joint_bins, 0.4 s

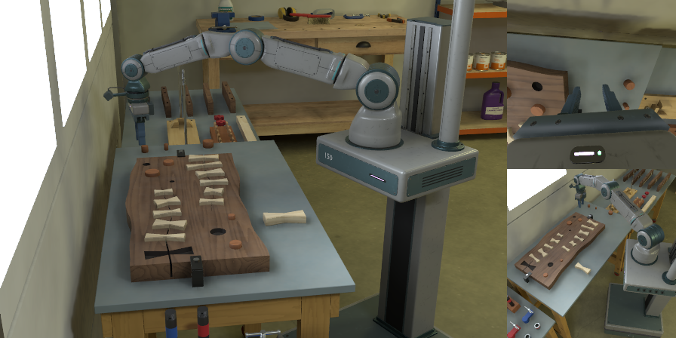R joints 48 70 6 39 -6 72 -28, 549 -517 80, 0 0 -100, -28 -96 0, 41. Torso joints 575. Base. Camera 1333 1259 723, -52 -77 -36, -83 56 0

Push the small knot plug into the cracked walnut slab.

129 126 128 131 128 126 128 95 128 157 126 98
